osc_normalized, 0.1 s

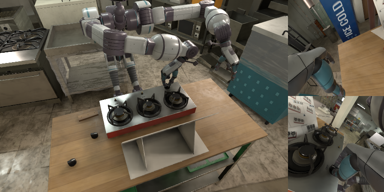R 589 175 100, 2 -7 -100, -5 -100 7, 0, tips 22 46 152, 24 74 154, 9 55 79. L 687 525 160, 0 0 -100, -97 -25 0, 68, tips 22 2 153, 21 -118 154, 9 -54 93. Base. Camera 1336 -237 817, -68 22 -70, 33 94 -2

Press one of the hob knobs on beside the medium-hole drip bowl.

[0.000, -0.001, 0.026, 0.000, 0.000, 0.000, 1.00, 0.000, 0.000, 0.000, 0.000, 0.000, 0.000, 0.000, 0.000, 0.000, 0.000, 0.000, 0.000, 0.000, 0.000, 0.000, -0.14, 0.000, 0.000, 0.000, 0.000, 0.000, 0.000, 0.000, 0.000, 0.000, 0.000, 0.000, 0.000]
